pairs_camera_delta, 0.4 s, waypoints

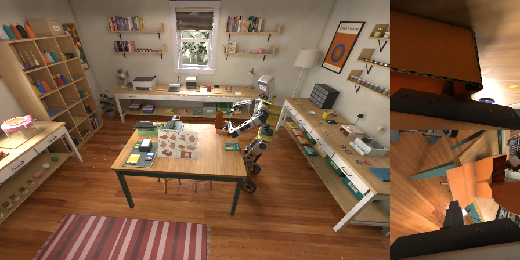R 517 -176 2372, -36 92 -14, -29 -25 -93, 0. L 326 43 2090, -50 56 66, -45 48 -75, 9. Base. Camera 1234, 0 -83 -56

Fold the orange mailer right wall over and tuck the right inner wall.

R: position x=-5 y=+20 z=+11 rotation rx=-3.7 ry=-0.3 rz=-0.9 grip=+4 | L: position x=+0 y=+7 z=+4 rotation rx=-0.6 ry=-1.3 rz=+1.7 grip=-2
